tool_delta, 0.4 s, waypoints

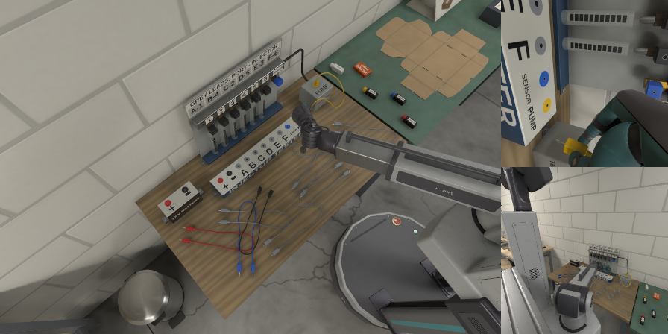R 220 1044 729, 55 61 58, -74 3 67, 0, tips 17 38 121, 16 61 122, 7 33 70, -8 28 65, -17 31 56. Base. Camera 1949, -2 90 43, 100 2 0

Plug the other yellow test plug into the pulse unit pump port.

R529543507501484504500t501507498i501493499m500500499r500500499l500500501 B500500500
